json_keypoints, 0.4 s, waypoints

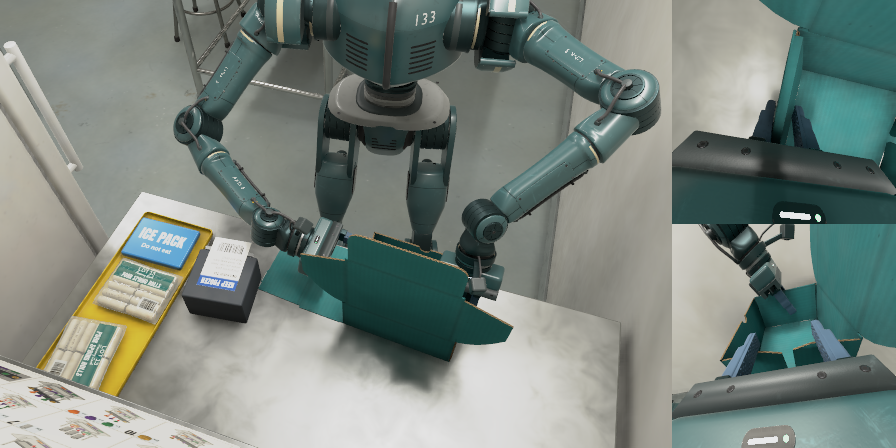R 498 7 97, 20 97 -16, 98 -21 1, 73. L 551 187 48, 40 -5 -92, -23 -97 -4, 25. Base. Camera 1072 44 1005, -59 -10 -80, -15 99 -1
{"right": {"points": [473.2, -108.8, 116.0, 452.3, 16.7, 97.0, 543.0, -2.4, 97.5]}, "left": {"points": [503.3, 193.2, 158.2, 545.8, 165.1, 47.3, 556.2, 208.5, 49.3]}, "base": [0.0, 0.0, 0.000]}

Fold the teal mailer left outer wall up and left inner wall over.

{"right": {"points": [472.6, -109.0, 111.1, 451.2, 16.3, 90.9, 542.2, -2.6, 91.2]}, "left": {"points": [505.9, 204.1, 161.0, 548.7, 177.0, 51.2, 555.6, 205.2, 50.8]}, "base": [0.1, 0.1, 0.000]}
